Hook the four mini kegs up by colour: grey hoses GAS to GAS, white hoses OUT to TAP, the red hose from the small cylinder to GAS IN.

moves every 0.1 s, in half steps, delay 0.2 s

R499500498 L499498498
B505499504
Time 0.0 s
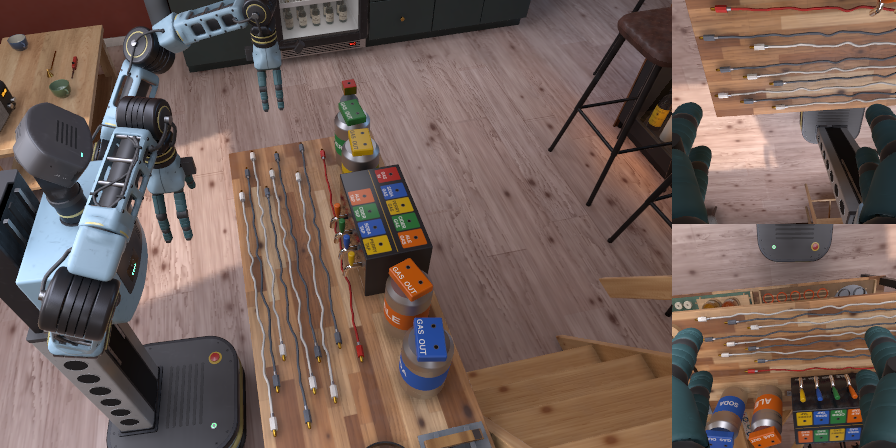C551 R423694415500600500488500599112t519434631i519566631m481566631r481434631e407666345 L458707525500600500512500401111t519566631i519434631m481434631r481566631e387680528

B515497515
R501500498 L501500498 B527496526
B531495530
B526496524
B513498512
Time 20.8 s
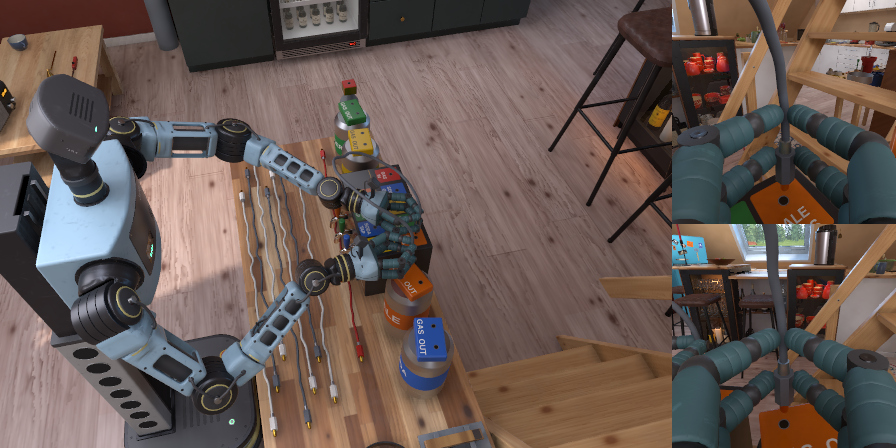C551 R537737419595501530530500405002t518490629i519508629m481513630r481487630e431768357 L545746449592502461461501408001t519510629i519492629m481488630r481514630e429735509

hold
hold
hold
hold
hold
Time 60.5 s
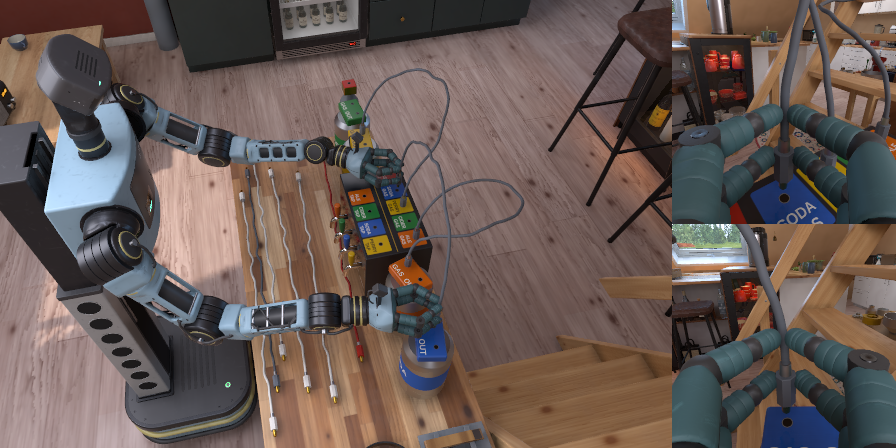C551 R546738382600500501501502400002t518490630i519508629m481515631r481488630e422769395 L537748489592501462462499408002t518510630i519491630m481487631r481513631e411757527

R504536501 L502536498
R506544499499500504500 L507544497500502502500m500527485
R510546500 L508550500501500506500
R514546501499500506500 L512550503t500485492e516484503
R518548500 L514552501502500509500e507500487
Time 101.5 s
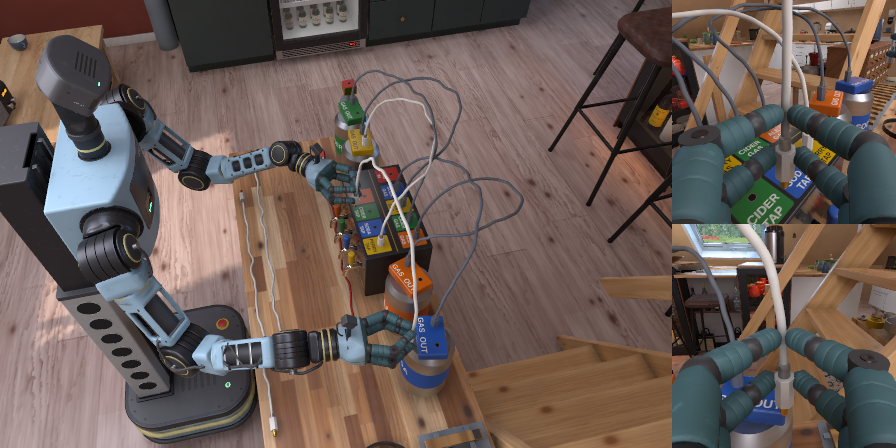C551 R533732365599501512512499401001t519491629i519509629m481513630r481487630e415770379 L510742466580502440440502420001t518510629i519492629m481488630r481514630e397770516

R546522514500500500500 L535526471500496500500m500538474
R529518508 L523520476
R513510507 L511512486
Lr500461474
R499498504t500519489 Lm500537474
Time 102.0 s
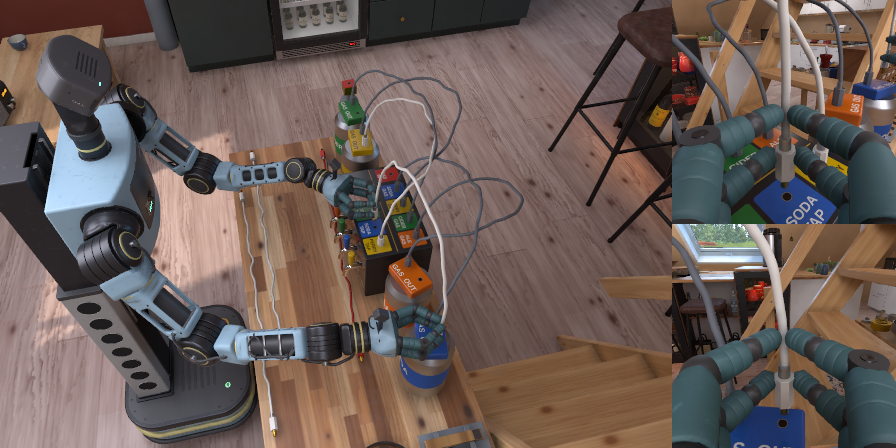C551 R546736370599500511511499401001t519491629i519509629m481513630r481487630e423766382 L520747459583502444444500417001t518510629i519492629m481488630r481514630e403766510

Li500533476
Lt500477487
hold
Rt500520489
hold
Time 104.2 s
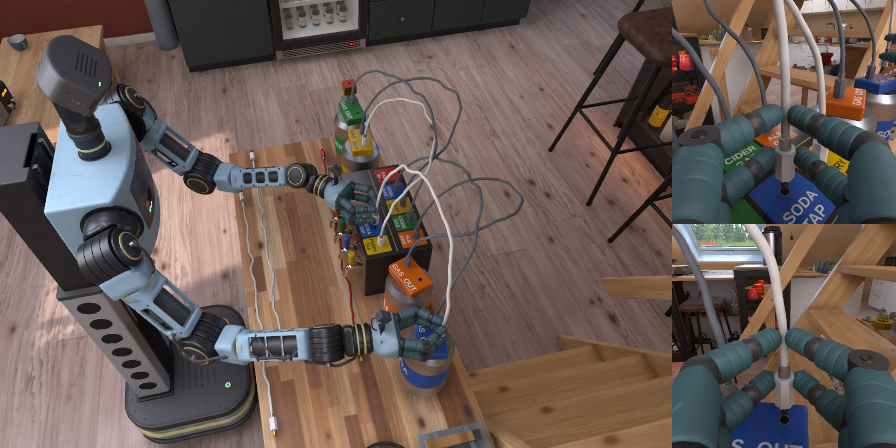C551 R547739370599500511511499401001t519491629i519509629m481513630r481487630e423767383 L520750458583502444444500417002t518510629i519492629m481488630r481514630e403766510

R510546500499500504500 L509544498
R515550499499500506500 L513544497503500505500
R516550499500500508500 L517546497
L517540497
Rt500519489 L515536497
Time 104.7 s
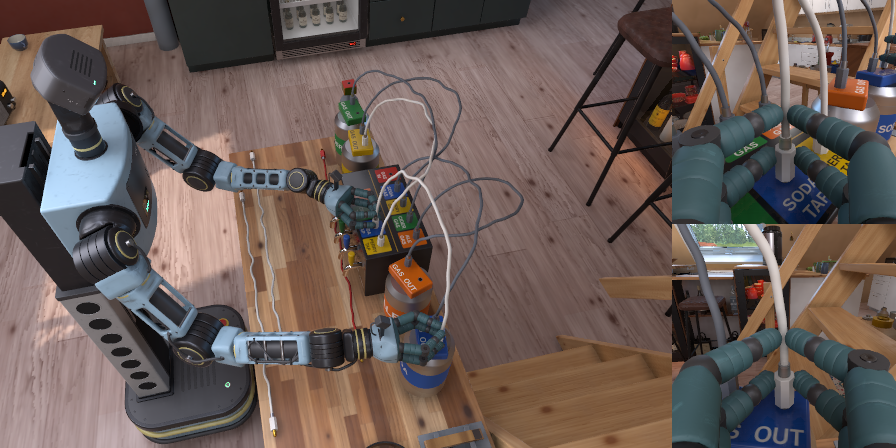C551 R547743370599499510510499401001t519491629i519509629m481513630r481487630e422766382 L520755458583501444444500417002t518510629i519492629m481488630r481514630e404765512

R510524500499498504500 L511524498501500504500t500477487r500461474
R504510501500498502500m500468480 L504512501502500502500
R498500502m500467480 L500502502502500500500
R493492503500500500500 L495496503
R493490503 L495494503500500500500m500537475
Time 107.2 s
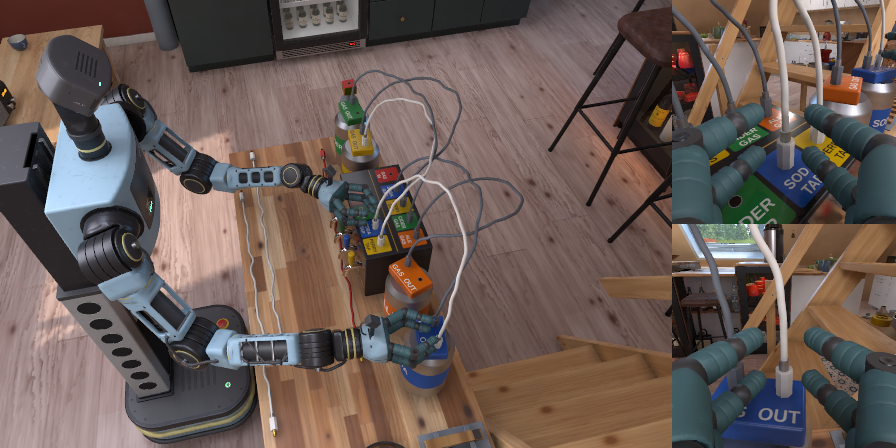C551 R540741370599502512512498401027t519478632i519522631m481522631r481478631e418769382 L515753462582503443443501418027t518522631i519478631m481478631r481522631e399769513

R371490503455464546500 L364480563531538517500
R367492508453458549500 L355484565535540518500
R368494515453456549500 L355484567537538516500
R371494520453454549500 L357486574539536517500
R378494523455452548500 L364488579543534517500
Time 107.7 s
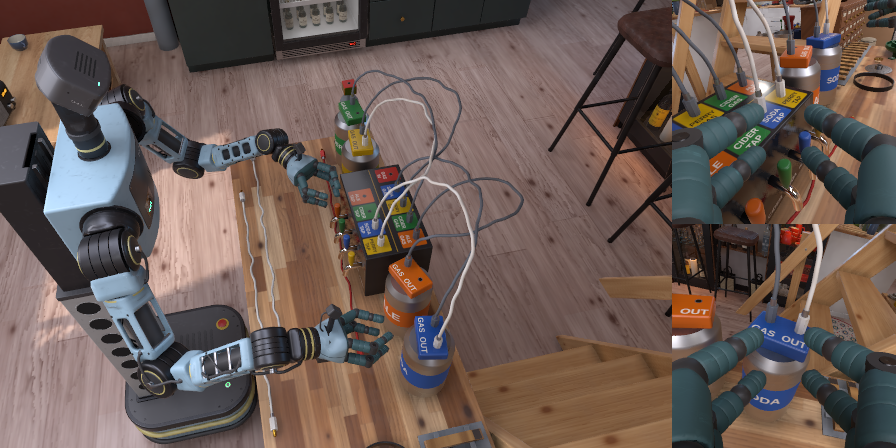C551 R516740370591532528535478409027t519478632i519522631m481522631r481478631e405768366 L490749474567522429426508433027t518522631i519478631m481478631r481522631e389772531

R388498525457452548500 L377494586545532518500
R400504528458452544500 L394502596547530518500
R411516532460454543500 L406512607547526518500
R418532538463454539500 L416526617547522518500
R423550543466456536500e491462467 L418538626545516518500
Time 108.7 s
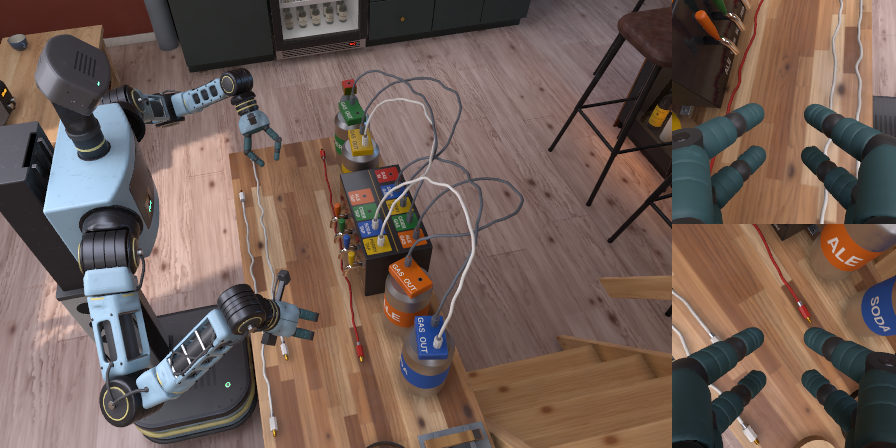C551 R477752383536587533590476464027t519478632i519522631m481522631r481478631e399749344 L449758517533575443407516468027t518522631i519478631m481478631r481522631e369755567

R442592549471458522500 L438576630548506525500
R446594550469456522500 L438578628549504527500
R453594549467454520500 L444580621551504527500
R462594545465452519500 L450578610553504530500
R474586537468456516500 L460576594549504529500
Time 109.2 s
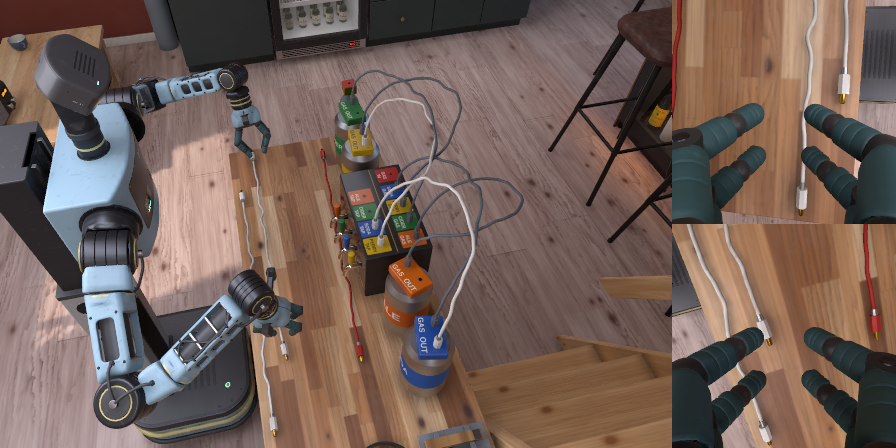C551 R465772393513597521599487497027t519478632i519522631m481522631r481478631e398745341 L436774543518593469403510476027t518522631i519478631m481478631r481522631e355746573

R488576528473464513500 L470570575542504523500
R495560522480474508500 L478560555529502516500
R499544516 L484544535
R500528510 L488528520
hold
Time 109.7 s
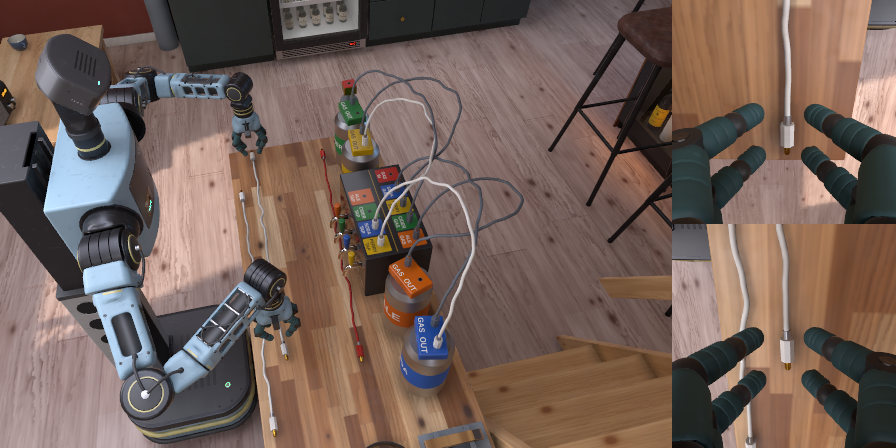C551 R461788400500600502597499525027t519478632i519522631m481522631r481478631e408743343 L429788561501600497402501480027t518522631i519478631m481478631r481522631e353739577

L495506503502500500500
hold
hold
hold
hold
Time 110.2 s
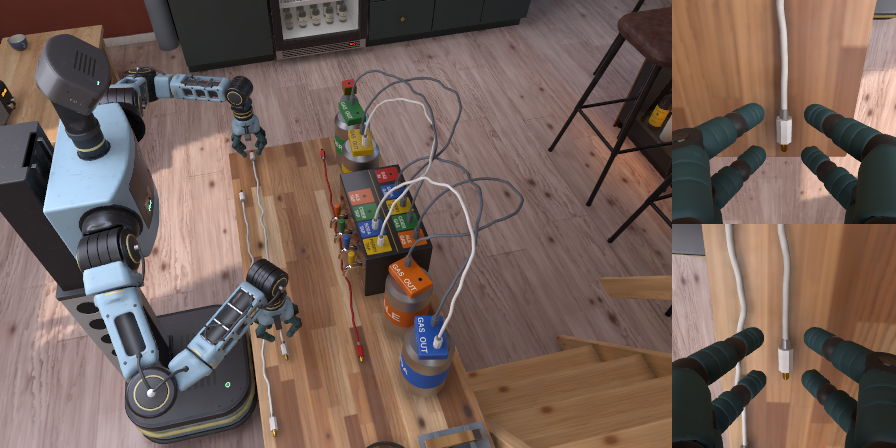C551 R461791401500600501596500526027t519478632i519522631m481522631r481478631e410745345 L428791563500600499402500480027t518522631i519478631m481478631r481522631e352739577

hold
R498500498
L498498498
R500500498
R500500498
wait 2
R498516498t500504499i500496500m500496500r500504500 L498516498t500496500i500504500m500504500r500496500
R500532498 L499532496t500491498i500513496m500514496r500486496
R500550498t500501499i500499500m500499500r500501500 L499550496t500497500i500503500m500504500r500497500
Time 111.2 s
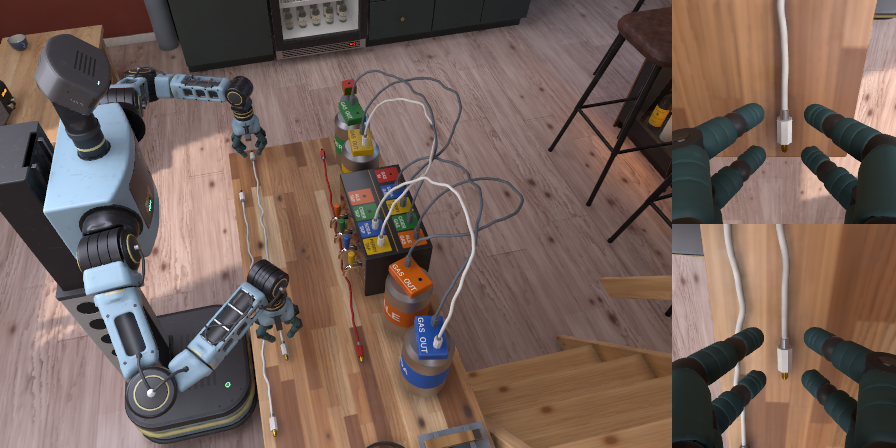C551 R461791401500600501596500526027t519478632i519522631m481522631r481478631e409745344 L428791562500600499402500480027t518522631i519478631m481478631r481522631e353739577

R500558498t500507498i500491497m500489497r500510497 L499556496t500489496i500517493m500517493r500483493
R498554500t500501500i500499500m500499500r500502500 L498554498500498500500t500502501i500497502m500496502r500504502
R498546500t500506498i500489497m500489496r500511497 L498546500m500495502
R498528500t500498501i500502501m500503501r500497501 L498530500
Rm500504501 Lr500505502
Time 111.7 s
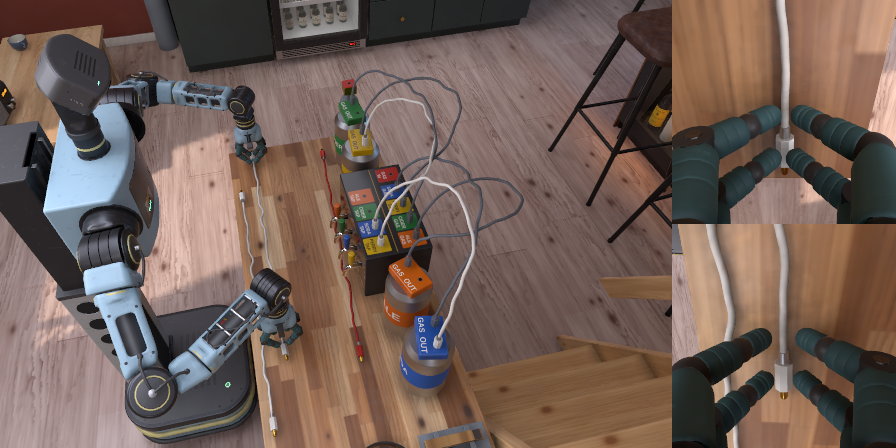C551 R462800400500600501596500526014t519485630i519515629m481514630r481485630e408747345 L428800562500600499402500480005t518512629i519491628m481491628r481509628e353742575

Ri500505502m500506502r500495502
Lm500498501
R498502500
Rm500503501 Li500498500m500497501r500502501
Lr500503501
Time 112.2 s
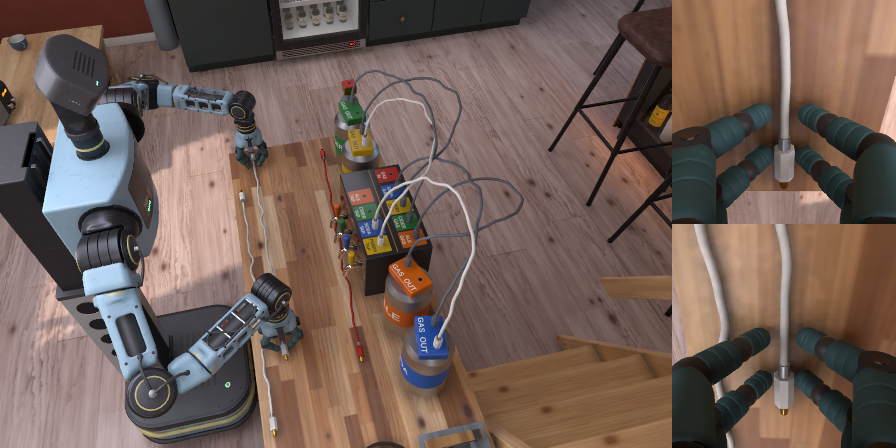C551 R462803400500600501596500526018t519483631i519517631m481517630r481483630e408748346 L428803562500600499402500479018t518518631i519484631m481484630r481517631e353743574

Rt500504500i500496500m500497501r500503501 Lt500496500i500504500m500503500r500497500
Li500504500r500496500
Rt500504500i500496500m500496500r500504500 Lt500496500i500504500m500504500
Ri500498500r500503500 Lt500496500i500504500r500496500
Rt500513494i500480490m500478489r500522489 Lt500494498i500509497m500509497r500490497
Rt500525485i500463475m500461474r500539474 Lt500481490i500528483m500530483r500470483
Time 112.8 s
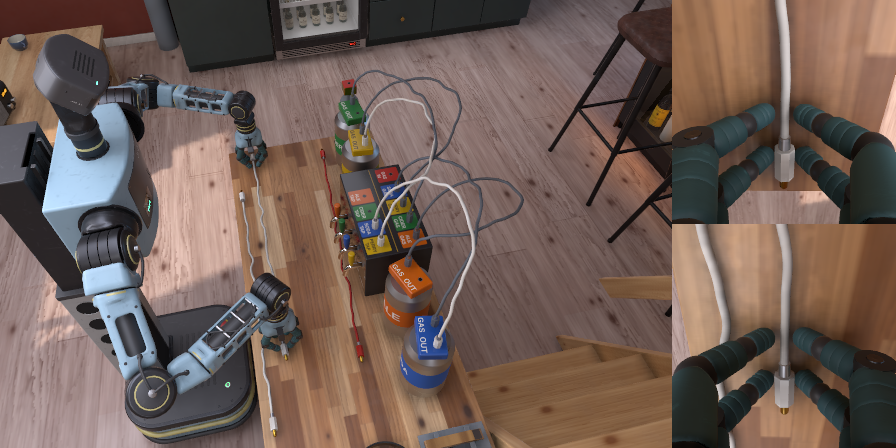C551 R461803400500600501596500526011t519487631i519514631m481516631r481484631e408748346 L428803562500600499402500479011t518514631i519486631m481485631r481516631e353743574

Rt500528482i500460467m500456465r500545465 Lt500471481i500541467m500544466r500455466
R500502500t500523486i500466475m500461473r500539473 Lt500476485i500535474m500538473r500461473
R500496500 L498498500t500479488i500531479m500534478r500465478
R500484500 L498486500
R500468500 L498470500
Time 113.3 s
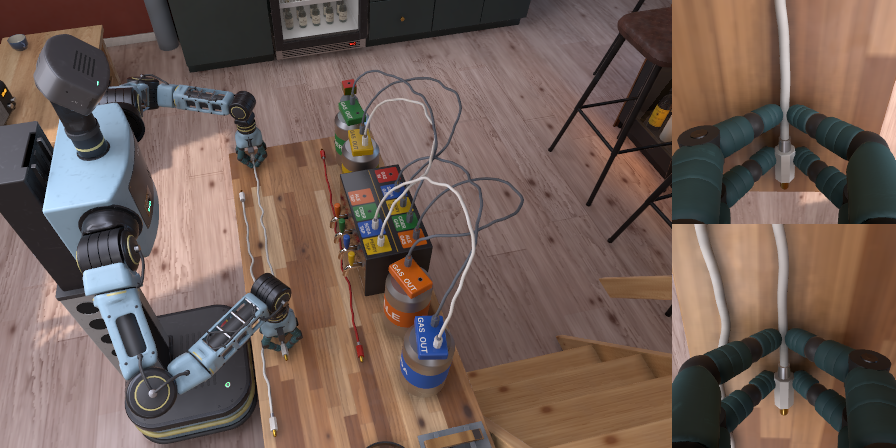C551 R462803400500600501596500526001t519491629i519509629m481513630r481487630e407748346 L428803562500600499402500479002t518509629i519491629m481488630r481514630e353744574

R498452500m500462474r500538474 L498452500
R497452497 L496452499
hold
L498484500
hold
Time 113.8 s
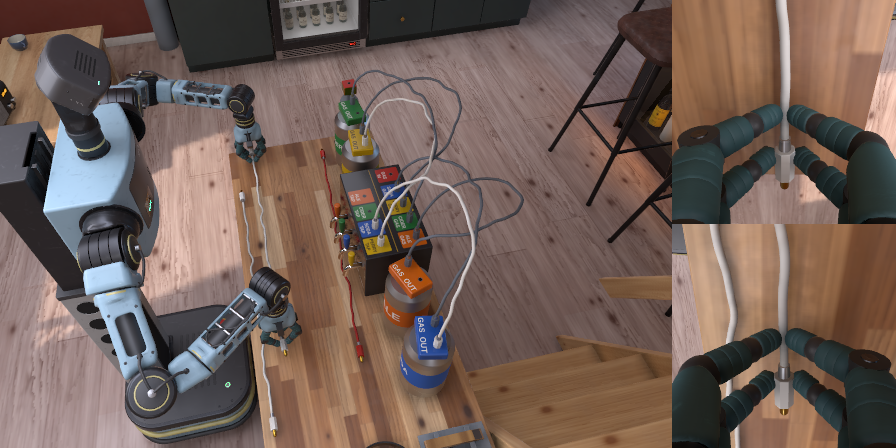C551 R462797400500600501596500526001t519491629i519509629m481513630r481487630e408747345 L428797562500600499402500479002t518509629i519491629m481488630r481514630e353741576

R498498500
R498498500
R498496500 L498498500
R498488500t500522487 L498488500
R498474500502502500500i500467476 L498474500
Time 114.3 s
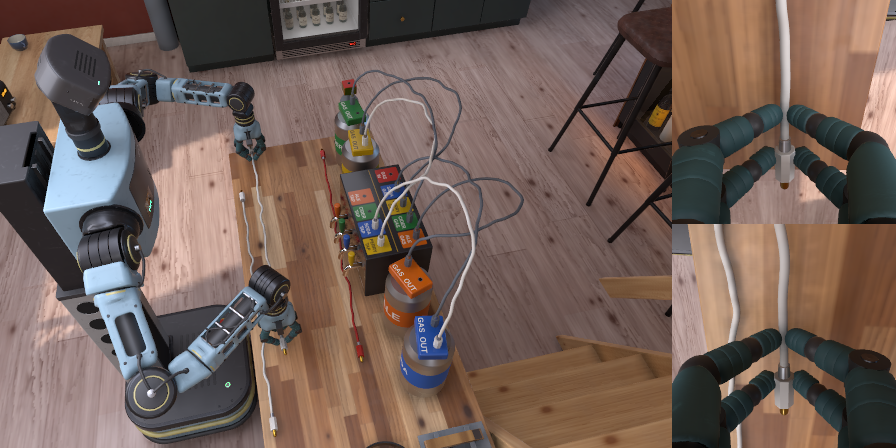C551 R462795400500600501596500526001t519491629i519509629m481513630r481487630e409746345 L428796562500600499402500479002t518509629i519491629m481488630r481514630e353740576

R500450502507506497500 L498450498497496493500
R501430504512510492500 L503428497495490487500
R510412512521518488500 L515406497489480473500
R520404521528524482500e492490490 L531394498485470464500e478518487
R534400532535530479500 L547386502481462455500e484536480
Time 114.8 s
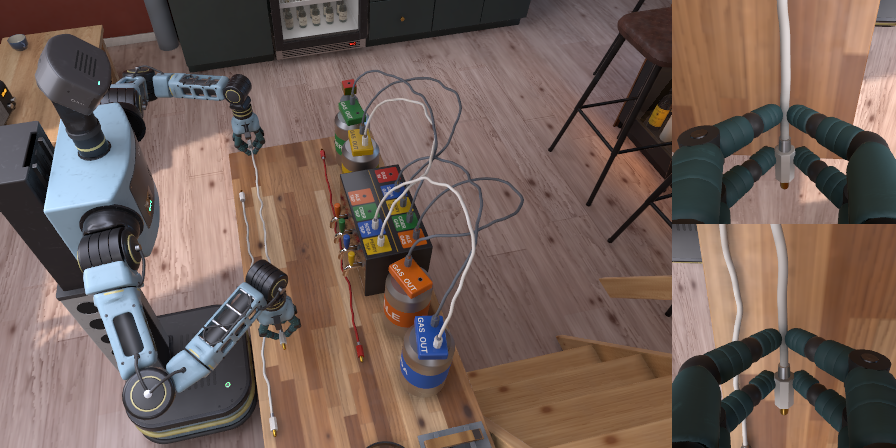C551 R462787401502600505597497523001t519491629i519509629m481513630r481487630e409744344 L429787562505600497403504476002t518509629i519491629m481488630r481514630e351738577

R543400538540534476500 L558382506478458448500e494542478
R550402543540534476500 L565382510477456444500
R554404546540534476500 L571382513478454442500
R557408551538532477500 L573384513476456442500
R558410553538532477500 L574388516476456442500
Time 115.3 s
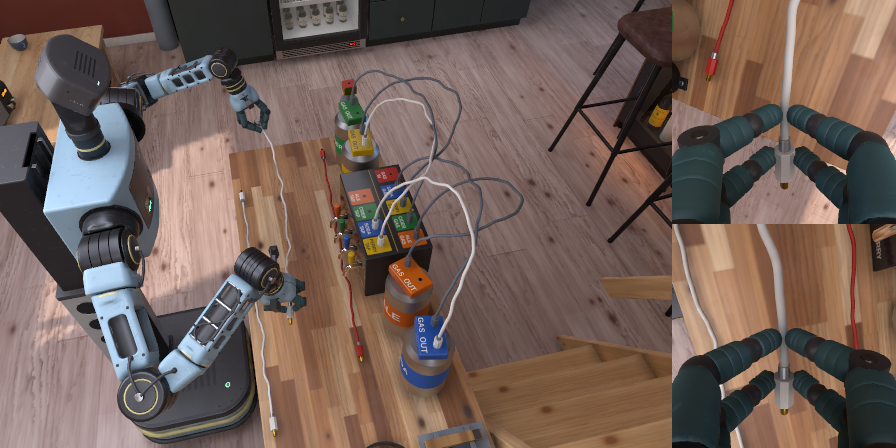C551 R470767408520594527598479499001t519491629i519509629m481513630r481487630e408744343 L440764562538592490418528450002t518509629i519491629m481488630r481514630e349743574

R560416556538532477500 L576398516474456439500
R559424558540534476500 L574408516472454439500
R559436560540534476500 L570424515471454436500
R560450562542536474500 L567440512469452434500
R563462569545538473500 L566456508469452434500
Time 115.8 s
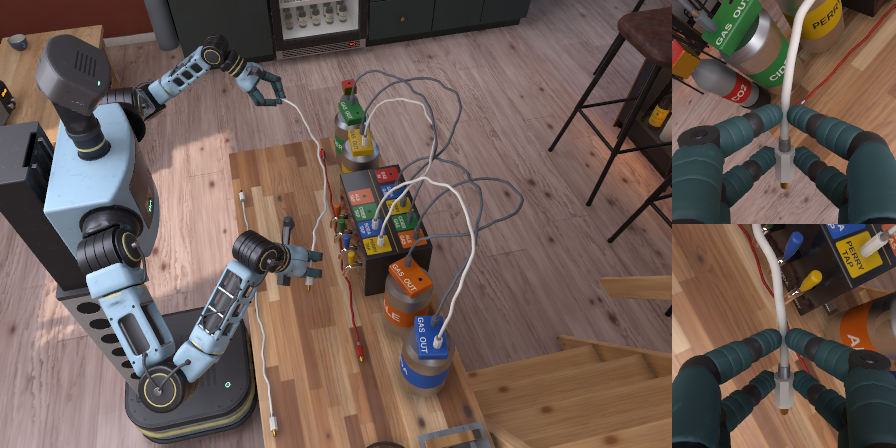C551 R483750420542580542590469469001t518491629i519509629m481513630r481487630e416748349 L456743566574567494454543423002t518509629i519491629m481488630r481514630e353750570

R568470576547540471500 L569468502467452434500
R568476586549542470500 L571476493467452436500
R566482594550544466500 L573482483467452436500
R558488602553546464500 L575486473468454440500
R546492608555548463500 L577488463469456444500
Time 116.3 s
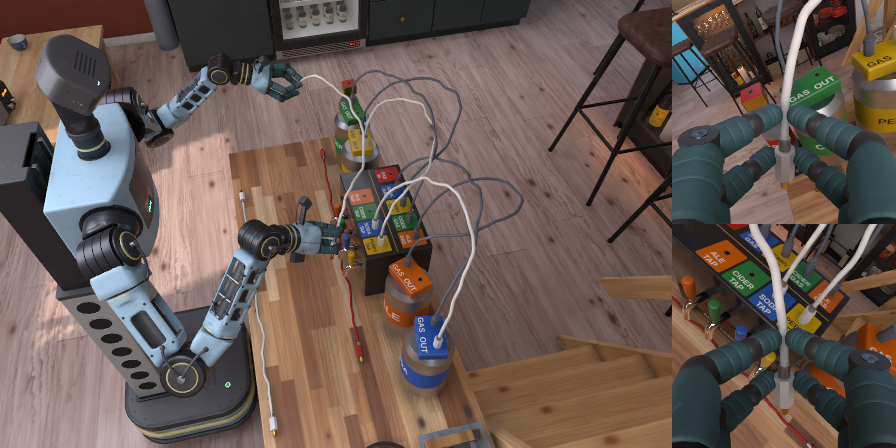C551 R496743433565559548573468440001t518491629i519509629m481513630r481487630e420757361 L469735568594534509496536407002t518509629i519491629m481488630r481514630e358764558

R532498609555548463500 L585490455472462451500
R520502609555548465500 L593492446474468460500
R508506606550544466500 L609492441479478473500
R501508598544540468500e423534657 L619494442484486486500
R508512577532530476500 L612498456491494494500
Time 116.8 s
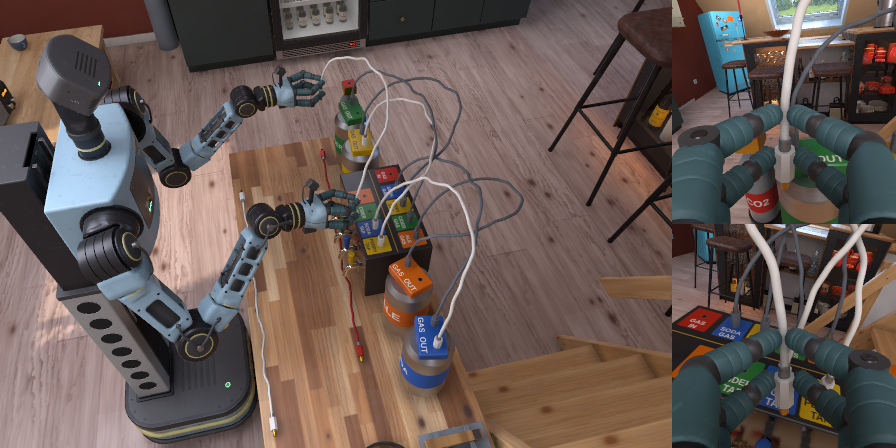C551 R508740456591520535538485409001t518491629i519508629m481513630r481487630e416772388 L488733562593502536535507407002t518509629i519491629m481488630r481514630e375777528

R521518556520518482500 L596504473
R536524534510510490500 L575512494
R545528520505504495500 L558520506
R541524511 L543520509
R531518507 L527516508
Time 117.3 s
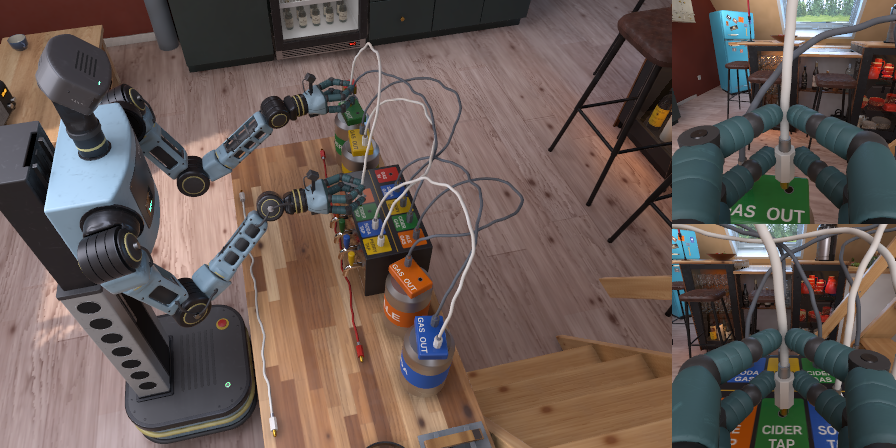C551 R512743469598501521521499402001t518491629i519508629m481513630r481487630e406776411 L508734557592501540540501408002t518509629i519491629m481488630r481514630e393772514

R516510503 L514508503
hold
hold
hold
hold
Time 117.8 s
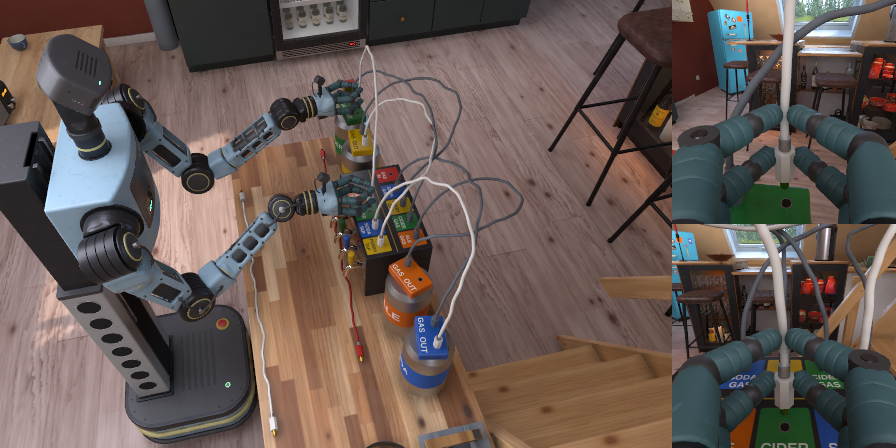C551 R518746470598501521521499402001t518491629i519508629m481513630r481487630e408774414 L513737558592501539539501408002t518509629i519491629m481488630r481514630e397770515

hold
hold
hold
hold
hold
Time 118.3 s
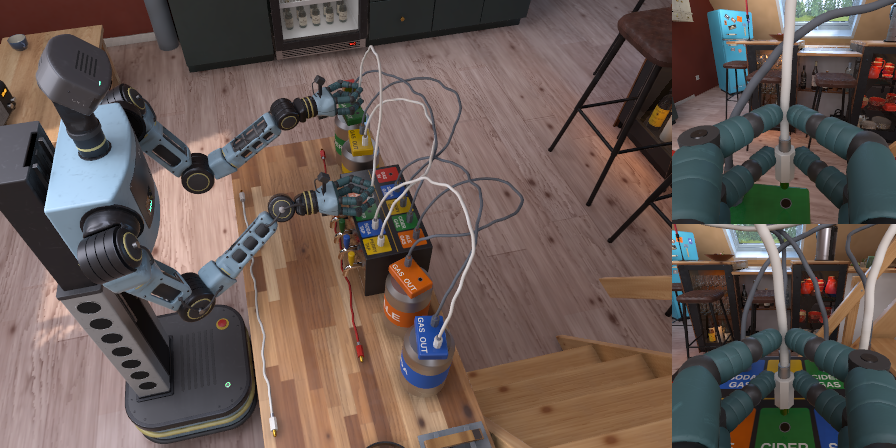C551 R518746470598501521521499402001t518491629i519508629m481513630r481487630e408774414 L513737558592501539539501408002t518509629i519491629m481488630r481514630e397770515

R498500498
R497506497500500498500 L495506497
R497514497 L493512494
R496518499 L493518494e487506503
R496520499 L495520497e489506504
R498526500 L498528500
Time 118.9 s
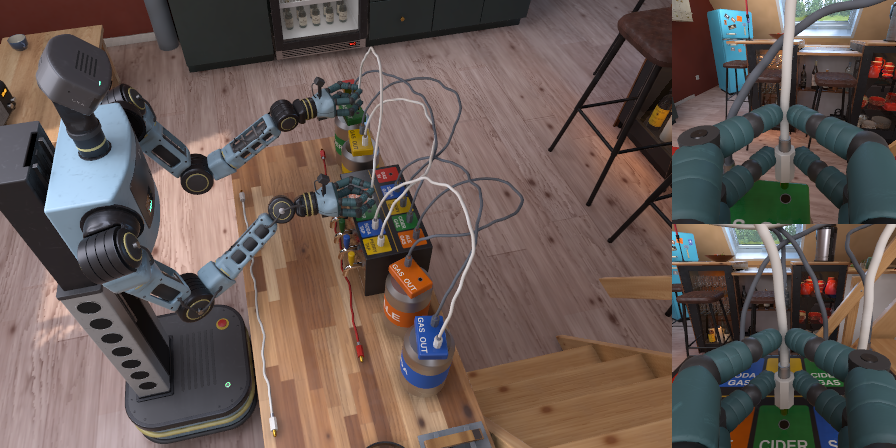C551 R517748470598500521521499402001t518491629i519508629m481513630r481487630e408774414 L512738558592501539539501408002t518509629i519491629m481488630r481514630e396770514

R502534500 L502534500
R506538501500500502500e500500500 L506542501500500502500
R510540502499500504500 L507546504499500504500
R513542505 L511550506496500507500
R515542505499502506500 L515548507
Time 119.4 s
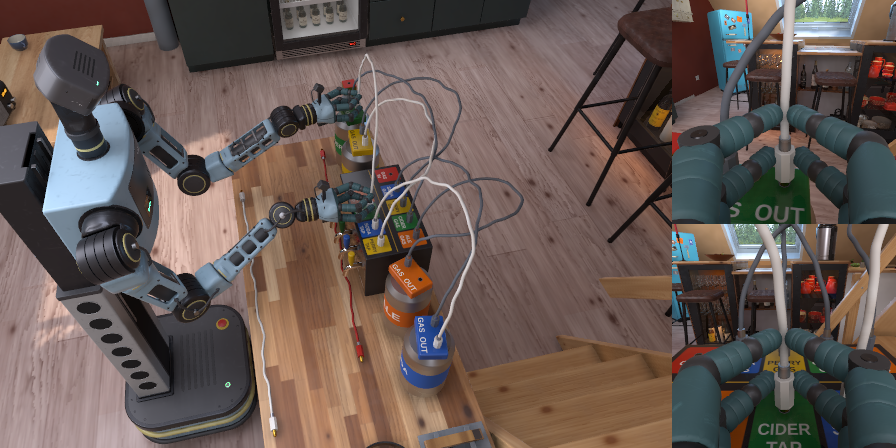C551 R517753470598500521521499402001t518491629i519508629m481513630r481487630e406775414 L512743558592500539539501408002t518509629i519491629m481488630r481514630e394771514

R515536505 L515548507
R515530505 L513538507
R510520502 L509526504499500504500
R504510501500500502500 L503512503
R500500500 L500502500500500502500
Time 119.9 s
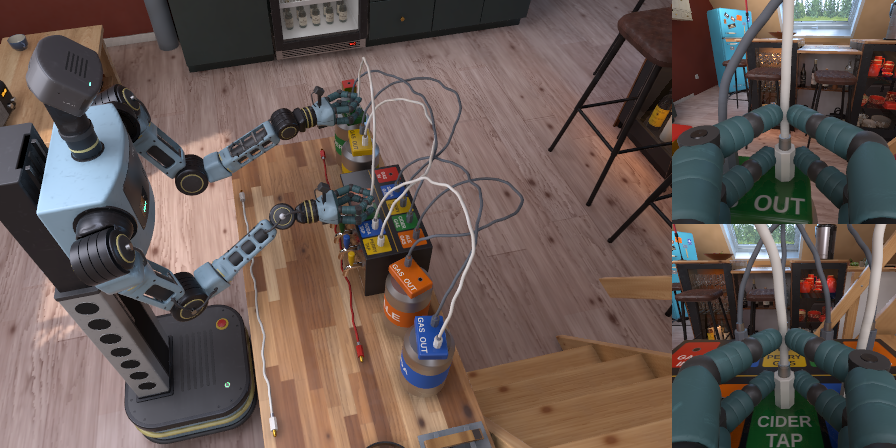C551 R517754470598500520520500402001t518491629i519508629m481513630r481487630e407774415 L512745558592500539539500408002t518509629i519491629m481488630r481514630e395771514

R497494497500500498500 L496494499500500500500
R497492497 L494492499
hold
hold
hold
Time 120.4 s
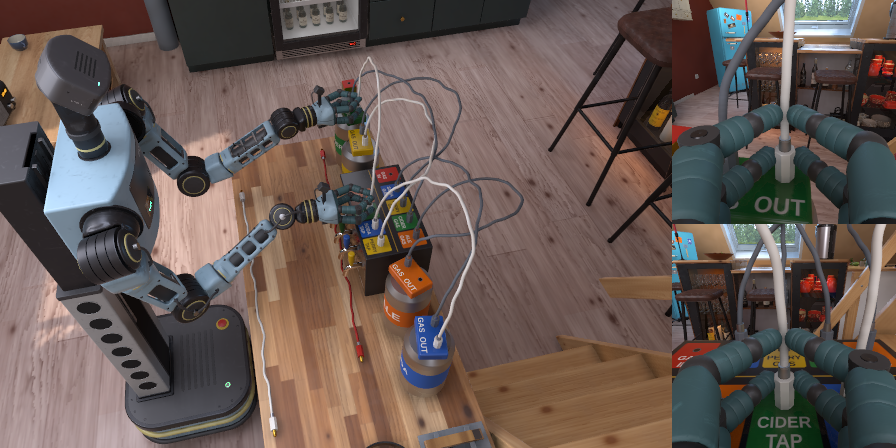C551 R517754470598500520520500402001t518491629i519508629m481513630r481487630e405775414 L512745558592501539539501408002t518509629i519491629m481488630r481514630e394772514

hold
Rt500521487i500468477m500463475r500537475 Li500530480m500533479r500465479
Rt500513493i500478487m500473485r500527485 Lt500488493i500520488m500524487r500475487
Rt500498500i500498498m500493497r500507497 Lt500502499i500501498m500505497r500494497
Rt500488502i500512502m500507501r500493501 Lt500511502i500488502m500492501r500506501
Rt500487502i500514502m500509501r500491501 Lt500512502i500486502m500490501r500508501
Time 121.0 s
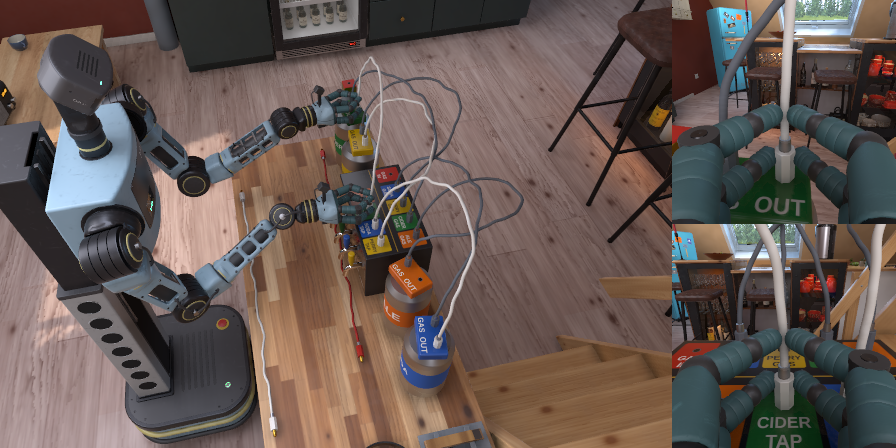C551 R517754470598500520520500402001t518491629i519508629m481513630r481487630e405775414 L512745558592501539539501408002t518510629i519491629m481488630r481514630e393772514

Rt500489502i500514502m500509501r500491501 Lt500510502i500487502m500490501r500507501
R498502500t500496501i500506501m500505500r500495500 Lt500504501i500494501m500495501
Rm500501500r500499500 Lt500501500m500499500r500501500
R496500499t500501500 L498500498
R486496497 L487494493
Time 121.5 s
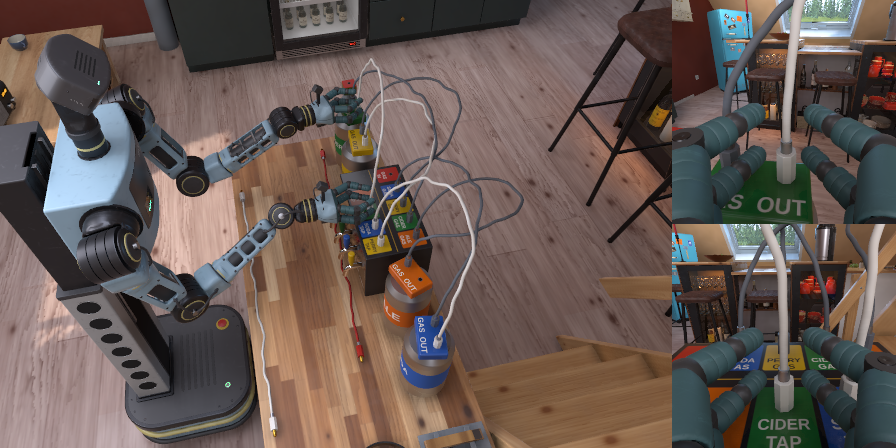C551 R517753470598499520520500402028t518478631i519522631m481522631r481478631e405775414 L511744558592500539539501408027t518522631i519479631m481478631r481522631e393772514

R471490492498498502500 L474490488
R450484487493496505500e485510466 L451484479501506504500
R429480479488490510500e486514442 L430480473504514511500
R417484468475480521500 L409484468510526522500
R413492457463470531500 L395490463513538534500
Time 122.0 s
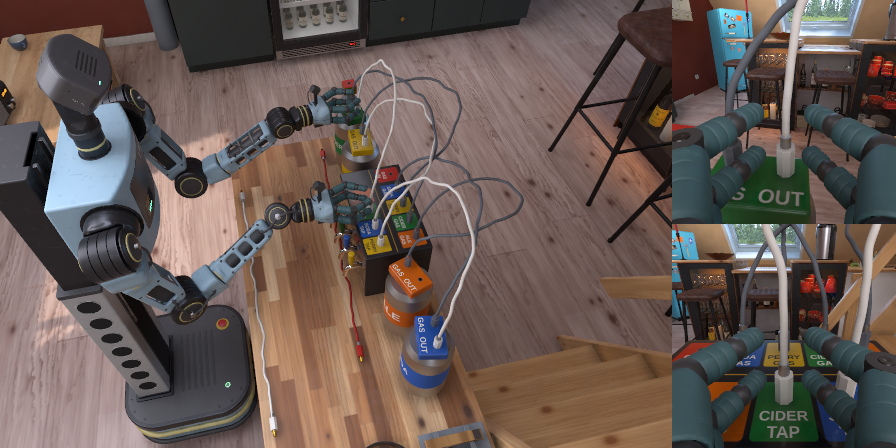C551 R514752469598501521521498402027t518478631i519522631m481522631r481478631e403776412 L509743556592501539539501408028t518522631i519478631m481478631r481522631e391773513

R414502441453460539500 L384496459517552543500e401498647
R417508427448454544500 L377502453518560549500e403476659
R421510411445450546500 L374506451522566552500
R423512402443450547500 L372506448522568552500
R425516392445450548500 L372508448524570550500
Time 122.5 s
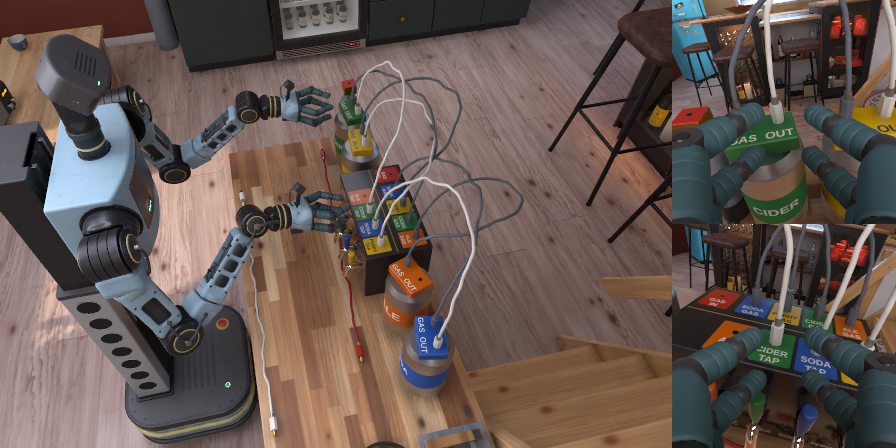C551 R497752460589527536541482411027t518478631i519522631m481522631r481478631e405776390 L488741549597519515513514402028t518522631i519478631m481478631r481522631e373776534

R428516386445450546500e532432386 L376508451524570548500
R433520381448452544500 L385512455526572549500
R436522378450452543500 L395516457526572549500
R440526371455454539500 L402526459527570547500
R443530363457456538500 L408538460525568544500
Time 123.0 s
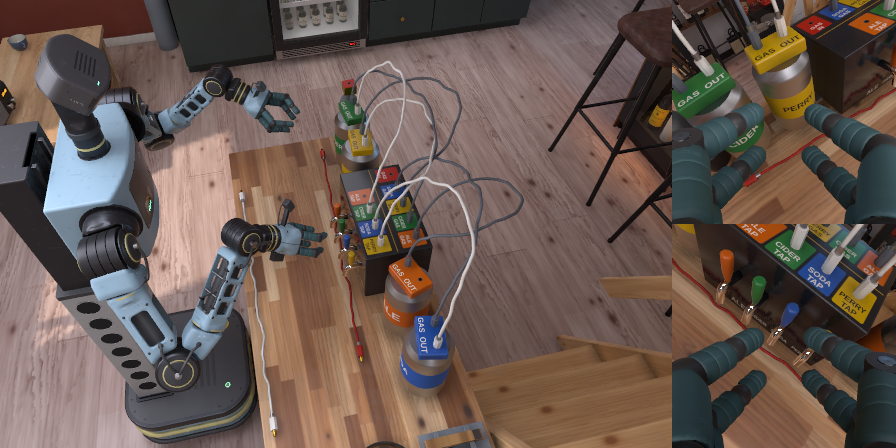C551 R482756439560566544575472440027t518478631i519522631m481522631r481478631e412765366 L463744539583551478461526412028t518522631i519478631m481478631r481522631e359765557

R445536353460460532500 L412552461526566540500
R447540346463462529500e438444425 L417562460527562538500
R450546342466464525500e428448434 L420570461527560536500
R452548341468466524500e425444441 L424576461527558534500
R456550341469468522500e426452454 L428582462528556533500
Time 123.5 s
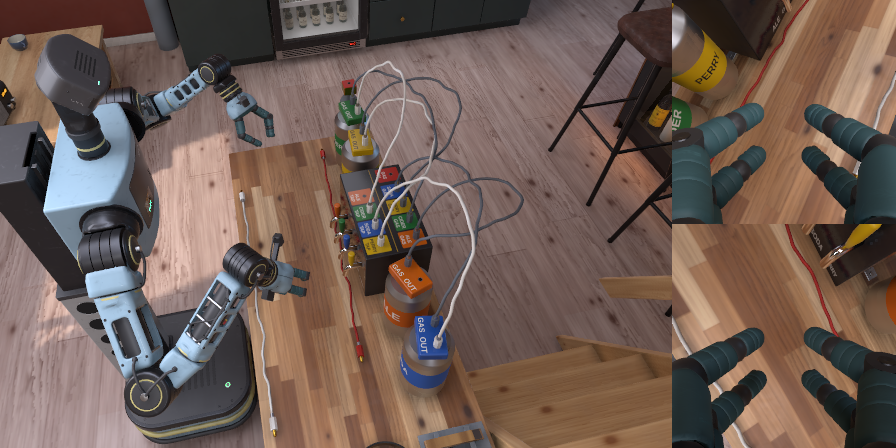C551 R470764411530589534594479473027t518478631i519522631m481522631r481478631e405754349 L444753530549577459420521445028t518522631i519478631m481478631r481522631e357755567

R458554342469468520500e431448461 L432588463530552533500
R462558343468466518500e439454469 L439592462534550532500e530470523
R467562348468466516500e450462477 L446594466540544531500e548478516
R475564366468468514500 L459592471545528528500e560494505
R482566392471472512500 L472586478546508522500e564504495
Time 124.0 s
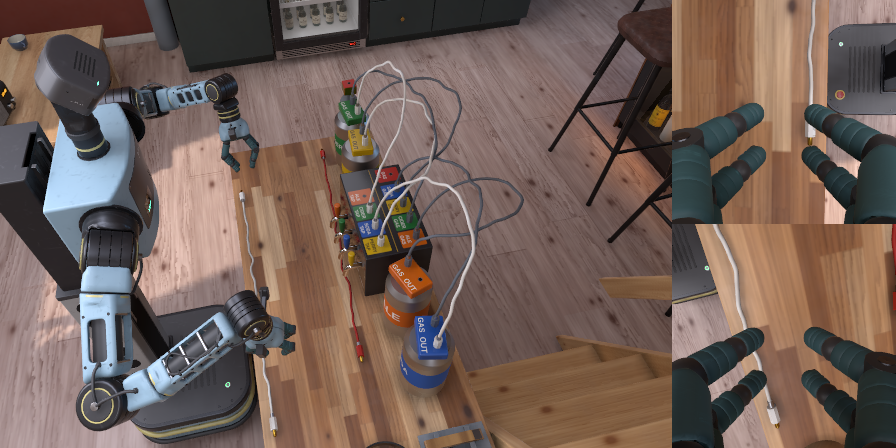C551 R461774379509598520600490500027t518478631i519522631m481522631r481478631e389745340 L429771522514593465402508483028t518522631i519478631m481478631r481522631e358749571

R490562420476478507500 L485572483543486511500e554502495
R495554446485486505500 L494556489535472501500e538504494
R497540467 L497540493521474496500
R498526481 L499526496511482496500
L498514500
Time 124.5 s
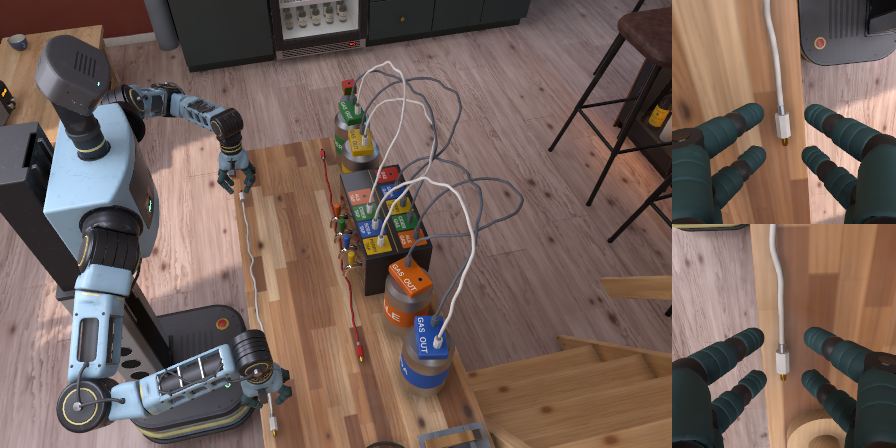C551 R458787358500600503598499519027t518478631i519522631m481522631r481478631e384741337 L424788518498600494401498488028t518522631i519478631m481478631r481522631e369749572

R499504496498500500500
hold
R498500500
hold
hold
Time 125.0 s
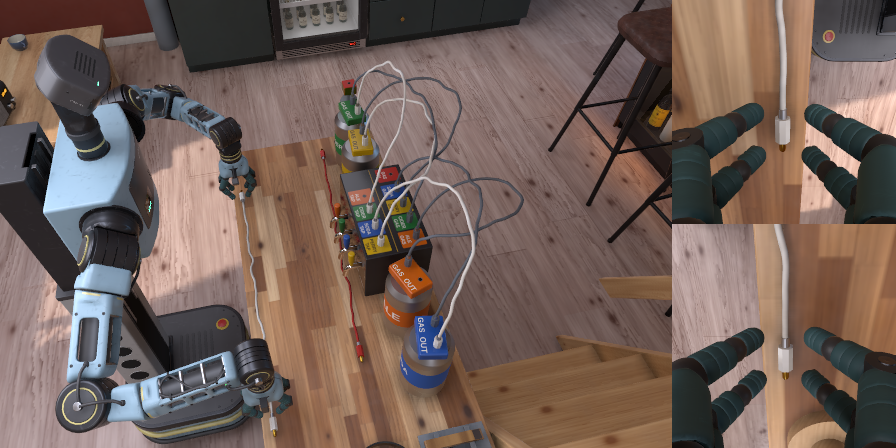C551 R458791355499600502598500520027t518478631i519522631m481522631r481478631e384741337 L424791517500600499402500480028t518522631i519478631m481478631r481522631e370750571

hold
hold
R498498502
L498500502
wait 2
R500514502t500502500i500498500m500498500r500502500 L500516500t500498500i500502500m500502500r500498500
R500532500t500510497i500486496m500486496r500514496 L500532498t500490497i500516495m500515495r500485495
R500550500t500504500i500496500m500496500r500504500 L501550496t500496500i500504500m500504500r500496500
R498556500t500511496i500484494m500484494r500516494 L500558498t500488496i500518493m500517494r500482493
R498554502t500498501i500503501m500504501r500497501 L498556500t500502501i500498501m500497502r500502501
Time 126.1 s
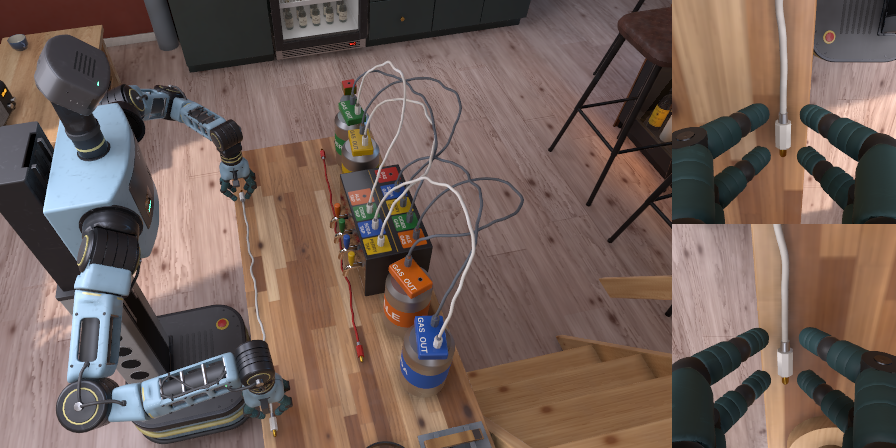C551 R458794355499600501598500520015t518484630i519516630m481515630r481485630e384741338 L424794517500600499402500480015t518516630i519485630m481485629r481515629e370750571

R498544500m500505502r500495502 L498546502i500495502m500495502r500505502
R498528502 L498530502
Rm500504502 Lm500495502r500506502
Ri500502501 Lr500503501
Rm500502501 Lm500497501
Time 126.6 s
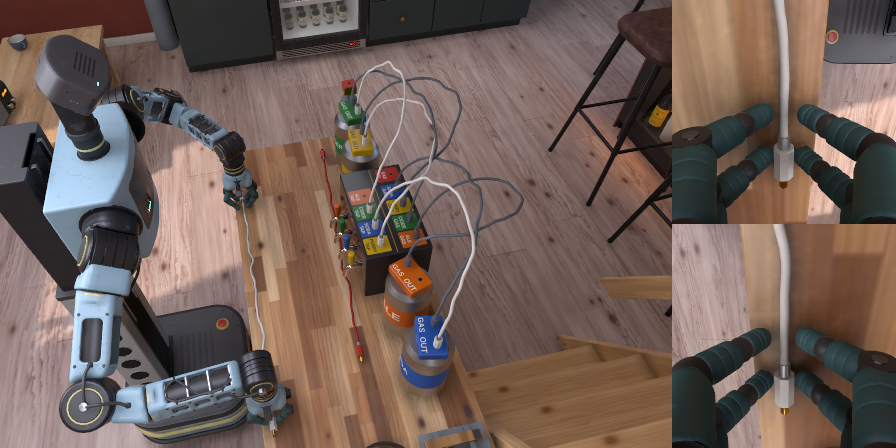C551 R458803355499600501598500521017t518483631i519516630m481516631r481483631e384742338 L424803517500600499402500480016t518517631i519484631m481484630r481516630e368752569

Li500498501r500503502
Rm500503501 Lt501500501i500497501r500504502
Rt500504500i500495500m500496500r500504500 Lt500496501i500504501m500503501r500497501
R500504500
Rt500504500i500495500 Lt500495500i500505500m500504500r500496500
Rt500502499i500495498m500495498r500505498 Lt500493497i500510496m500510496r500490496
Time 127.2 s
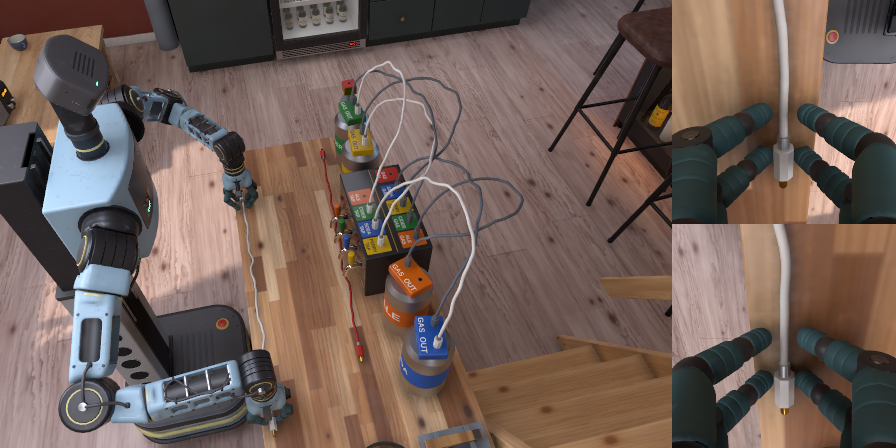C551 R458803355500600501598500521014t518485631i519516631m481516631r481484631e384742338 L424803517500600499402500480015t518516631i519485631m481484631r481516631e368752569

Rt500512494i500480490m500479490r500521490 Lt500481490i500528483m500529484r500471484
Rt500522487i500467478m500465478r500535478 Lt500472482i500539469m500542469r500457469
Rt500526484i500463471m500458469r500542469 Lt500479488i500532478m500535478r500464478
Rt500528481i500461467m500456465r500544465 Lt500478487m500535477r500464477
R498496502i500461466 L500498500i500533477m500536477
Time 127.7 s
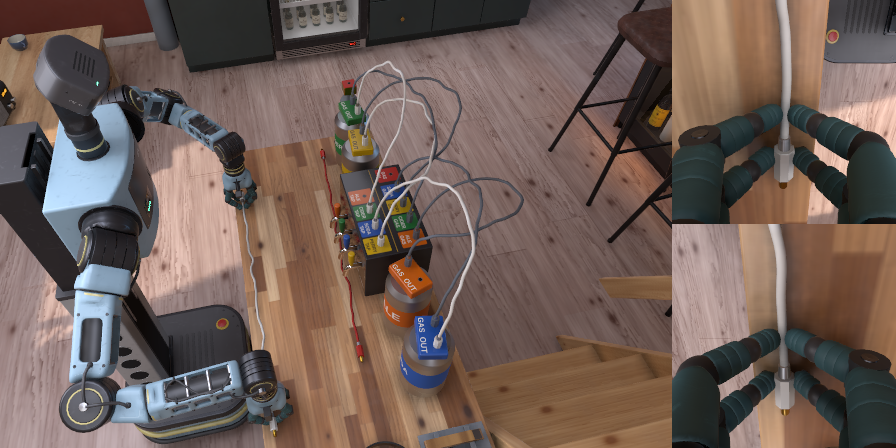C551 R458803355500600501598500520002t518490629i519508629m481513630r481487630e384742338 L424803517500600499402500480002t518510630i519491630m481487630r481513630e368752569

R498484502i500461467 L498486500
R498468502 L498470500
R498452500t500527482r500543466 L498454502
R498452500m500457466 L498454502
Ri500462468 L498468502i500532477m500535477
R498484502r500542466
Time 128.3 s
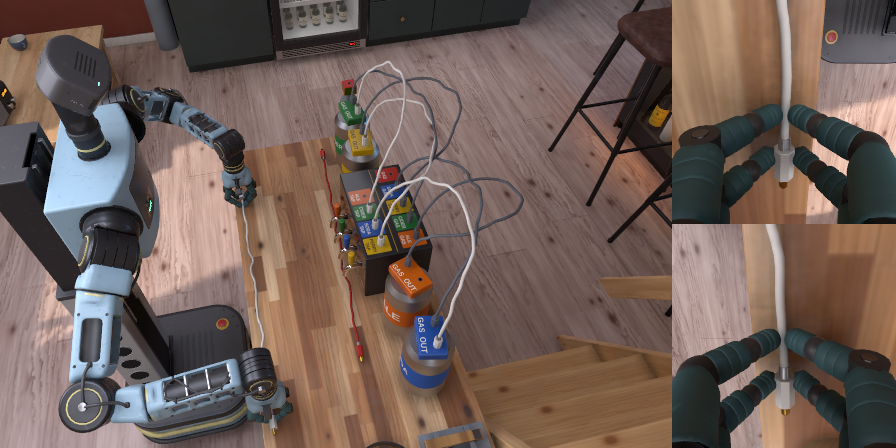C551 R458800355500600501598500520002t518490629i519508629m481513630r481488630e384742338 L424800517500600499402500480002t518510630i519491630m481487630r481513630e368752570

Lt500478488i500532478m500535478
hold
R498498500
Lt500479488r500465478
R498496500 L498498502
